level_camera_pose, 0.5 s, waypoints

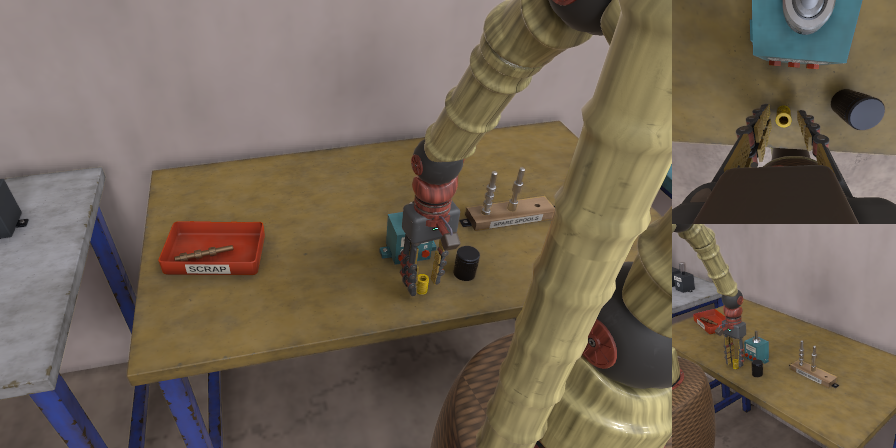R 161 752 705, 1 100 -1, 95 0 31, 44. Camera 1610, -1 65 76, 100 2 0
R540688426501600499595500531044

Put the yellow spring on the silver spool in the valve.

R540690426500600499595500530018
